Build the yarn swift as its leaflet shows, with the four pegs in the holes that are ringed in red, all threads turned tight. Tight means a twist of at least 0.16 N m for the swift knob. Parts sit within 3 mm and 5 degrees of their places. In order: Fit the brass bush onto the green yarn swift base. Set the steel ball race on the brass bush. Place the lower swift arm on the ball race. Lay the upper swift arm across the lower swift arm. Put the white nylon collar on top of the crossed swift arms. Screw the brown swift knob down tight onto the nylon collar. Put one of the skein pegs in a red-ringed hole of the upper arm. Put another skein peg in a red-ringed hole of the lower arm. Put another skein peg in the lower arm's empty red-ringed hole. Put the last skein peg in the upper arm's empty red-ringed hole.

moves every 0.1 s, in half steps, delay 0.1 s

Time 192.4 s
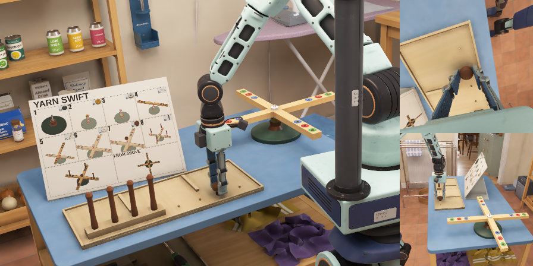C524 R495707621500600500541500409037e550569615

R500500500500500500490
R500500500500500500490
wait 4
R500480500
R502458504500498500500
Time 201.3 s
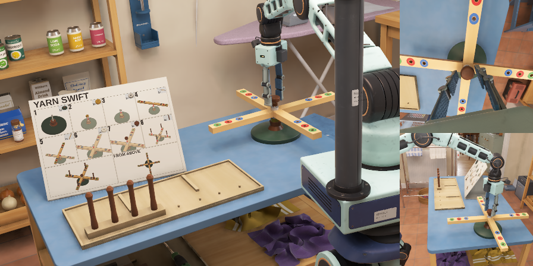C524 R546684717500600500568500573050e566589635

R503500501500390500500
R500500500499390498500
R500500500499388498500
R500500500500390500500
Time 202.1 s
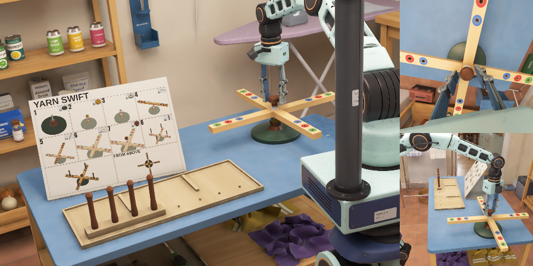C524 R546684717501600500416500554050e573590637

R502498499497390499500
R501500502500390500500
R500502500500390500500
R500500500499390498500
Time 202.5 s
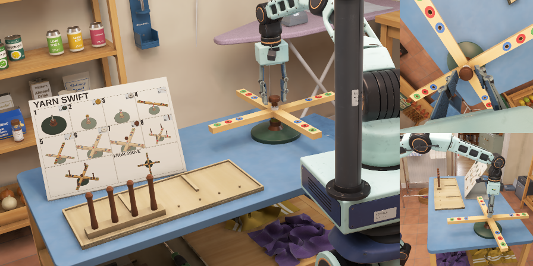C524 R546684717500600500403501474050e577591638

R500500500499390498500e520510506
R500500500500390500500
R501500502500388500500
R500500500499390498500
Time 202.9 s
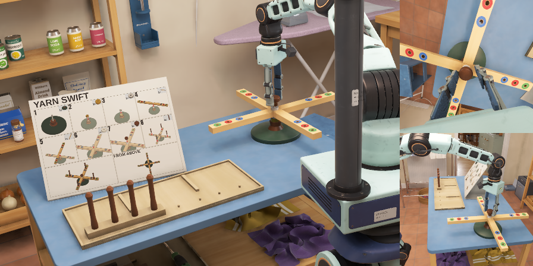C524 R546684717500600501455501411050e581592639

R500502500499392498500
R500500500499390498500
R500500500500388500500
R500500500500390500500
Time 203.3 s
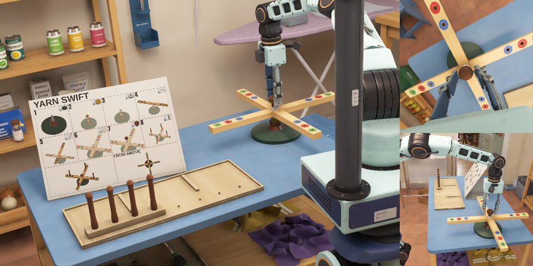C524 R546684717501600501535500406050e583594640

R500500500499392498500e516516506
R499500498499390498500
R502502499499398498500
R500500500500436500500
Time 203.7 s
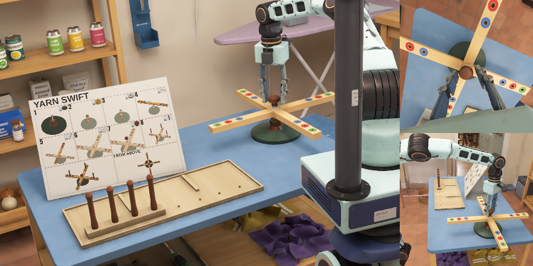C524 R546684717500600501593500462050e587597641

R498500501500478500500
R500500500
R500500500500500500500
R500500500500500500460
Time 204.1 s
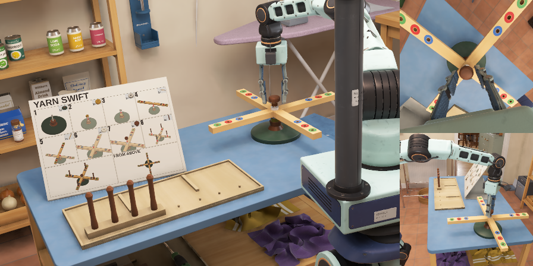C524 R546684717500600501598500480050e588597641

R500500500500500500460
R500500500500500500460
R500500500500500500460
hold
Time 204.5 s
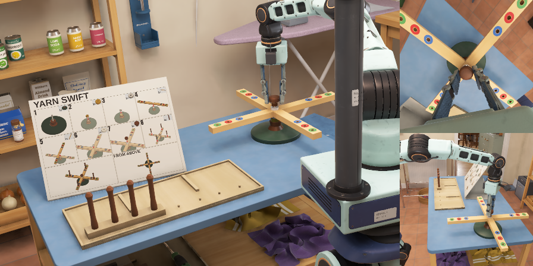C524 R546684717500600501598500481036e588597641

hold
R500500500500508500500
R500500500500546500500
R500500500501588502500
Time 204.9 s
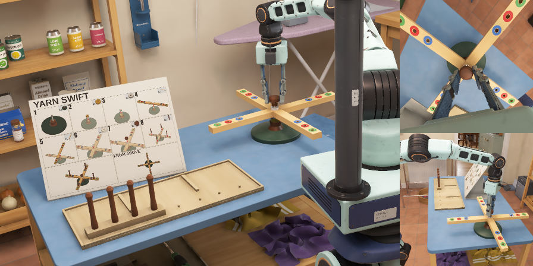C524 R546684717500600501597500474036e587597641

R500500500501606502500
R500500500501610502500
R500500500501612502500e492492497
R502500499501610502500
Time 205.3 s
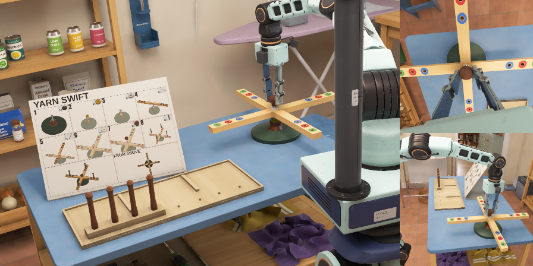C524 R546684717500600500549500413036e584595641

R502500499503610501500
R501500497502612499500
R501500497502610499500
R501500497500610500500
